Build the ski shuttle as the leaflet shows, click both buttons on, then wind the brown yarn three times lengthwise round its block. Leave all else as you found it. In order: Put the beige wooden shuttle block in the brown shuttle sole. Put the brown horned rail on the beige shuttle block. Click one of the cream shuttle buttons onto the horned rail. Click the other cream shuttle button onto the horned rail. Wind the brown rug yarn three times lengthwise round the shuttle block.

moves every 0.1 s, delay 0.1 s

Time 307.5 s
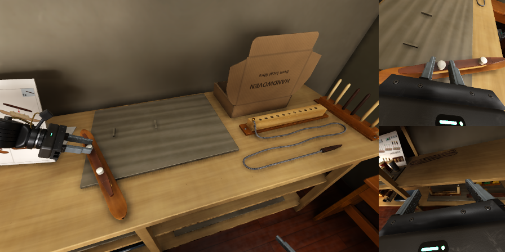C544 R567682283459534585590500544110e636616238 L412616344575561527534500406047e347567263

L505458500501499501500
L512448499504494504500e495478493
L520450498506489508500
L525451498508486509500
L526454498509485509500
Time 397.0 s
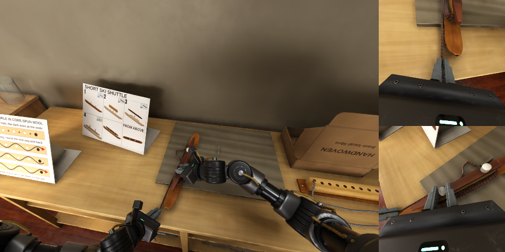C544 R488663350438564545559500581018e587633289 L468678311535567566588500453005e379619270

hold
hold
hold
hold
hold
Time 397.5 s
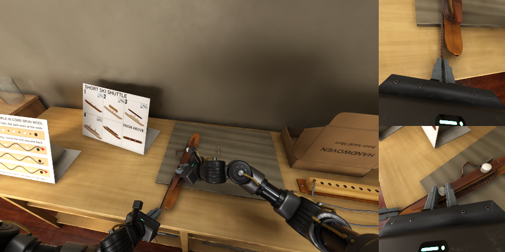C544 R488663350438564545559500581018e587633289 L468678311535567566588500453005e379619270

hold
hold
hold
hold
hold
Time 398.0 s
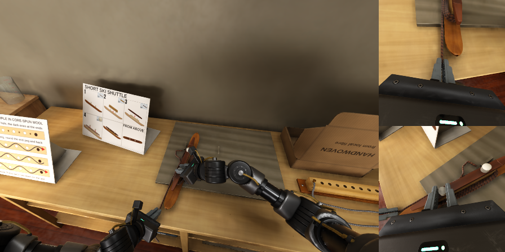C544 R488663350438564545559500581018e587633289 L468678311535567566588500453005e379619270

hold
hold
hold
hold
hold
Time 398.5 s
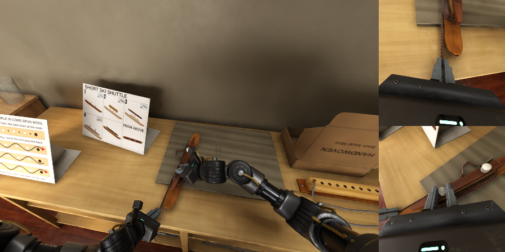C544 R488663350438564545559500581018e587633289 L468678311535567566588500453005e379619270

hold
hold
hold
hold
hold
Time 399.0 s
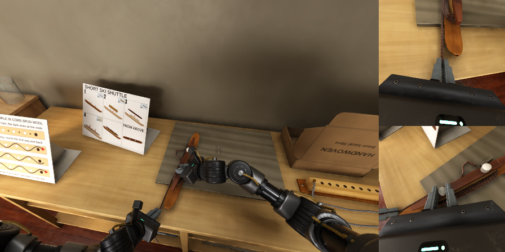C544 R488663350438564545559500581018e587633289 L468678311535567566588500453005e379619270

hold
hold
hold
hold
hold
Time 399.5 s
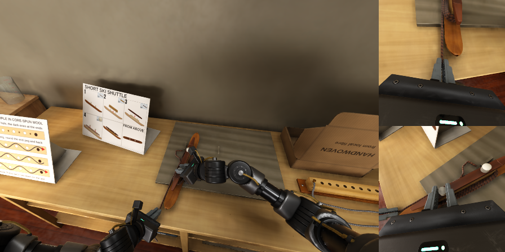C544 R488663350438564545559500581018e587633289 L468678311535567566588500453005e379619270

hold
hold
hold
hold
hold
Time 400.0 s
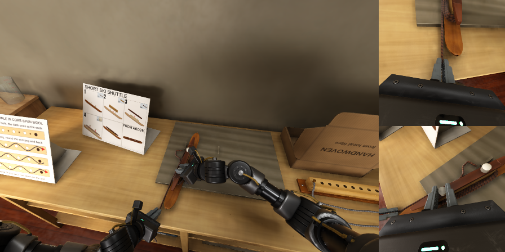C544 R488663350438564545559500581018e587633289 L468678311535567566588500453005e379619270

hold
hold
hold
hold
hold
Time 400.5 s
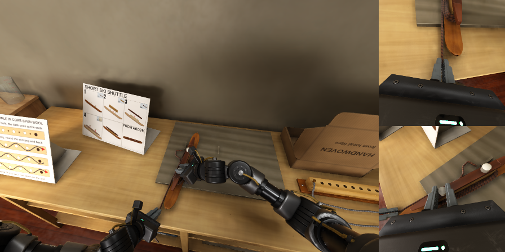C544 R488663350438564545559500581018e587633289 L468678311535567566588500453005e379619270

hold
hold
hold
hold
hold
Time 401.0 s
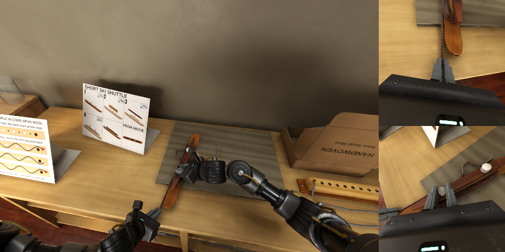C544 R488663350438564545559500581018e587633289 L468678311535567566588500453005e379619270

hold
hold
hold
hold
hold
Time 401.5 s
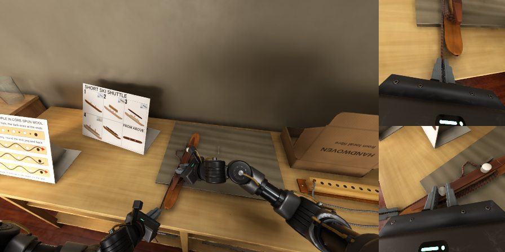C544 R488663350438564545559500581018e587633289 L468678311535567566588500453005e379619270

hold
hold
hold
hold
hold
